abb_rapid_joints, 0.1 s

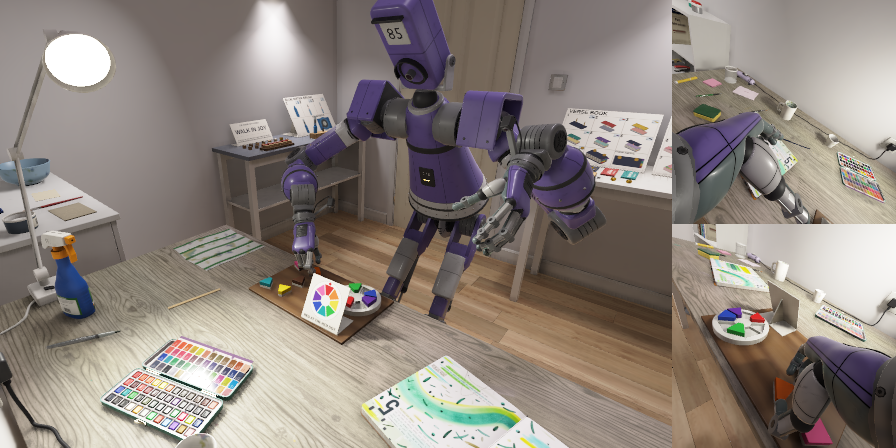R joints 60 52 -55 113 52 -49 27, 453 -109 777, -12 21 -97, 87 50 0, 25, tips 16 19 107, 16 74 108, 6 43 74, -10 40 66. L joints 36 51 25 131 57 -87 87, 483 324 1057, 47 -62 -62, -69 -70 18, 96, tips 15 12 123, 21 -106 124, 4 -106 125, -13 -107 122. Torso joints 398. Base. Camera 1134 571 1342, -69 -61 -40, -66 75 -1
T_ROB_R: MoveAbsJ [59.8,51.9,-55.1,113.4,51.6,-49.3,26.7], vmax, fine, tool0;
T_ROB_R: g_MoveTo 24.6;
T_ROB_R: Set_thumb [16.2,19.1,106.6];
T_ROB_R: Set_index [16.4,74.1,108.0];
T_ROB_R: Set_middle [6.2,43.3,74.0];
T_ROB_R: Set_ring [-9.8,39.9,65.9];
T_ROB_L: MoveAbsJ [35.6,51.1,25.5,130.8,57.2,-86.9,87.2], vmax, fine, tool0;
T_ROB_L: g_MoveTo 96.0;
T_ROB_L: Set_thumb [15.0,12.0,123.1];
T_ROB_L: Set_index [21.1,-105.6,124.2];
T_ROB_L: Set_middle [4.0,-106.2,125.3];
T_ROB_L: Set_ring [-12.6,-106.9,121.5];
Set_torso [397.8];
Set_base [0.0,0.0,0.0];

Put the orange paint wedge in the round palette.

T_ROB_R: MoveAbsJ [58.7,51.3,-55.6,111.7,50.8,-47.5,25.8], vmax, fine, tool0;
T_ROB_R: g_MoveTo 13.6;
T_ROB_R: Set_thumb [17.2,29.1,106.6];
T_ROB_R: Set_index [17.4,69.6,108.0];
T_ROB_R: Set_middle [6.2,43.7,73.8];
T_ROB_R: Set_ring [-9.8,39.9,65.5];
